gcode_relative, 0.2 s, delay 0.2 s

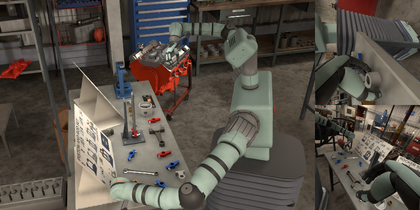R 454 -338 338, -39 27 -88, 57 82 0, 25, tips 13 20 105, 20 58 105, 6 58 106. L 440 330 18, 30 -48 -83, 85 53 0, 45, tips 13 -11 105, 20 -68 106, 5 -68 105. Base. Camera 89 1233 1074, 24 -81 -53, -96 -28 -2

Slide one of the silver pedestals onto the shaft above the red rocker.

T1 G91 G1 X0.0 Y0.0 Z0.0 A0.0 B0.0 C0.0 S25.6
T2 G91 G1 X-0.2 Y0.4 Z-0.2 A0.0 B0.0 C0.0 S39.3
T2 M100 (thumb) -0.1 -4.6 0.0
T2 M100 (index) 0.0 4.2 0.0
T2 M100 (middle) 0.0 3.6 0.0
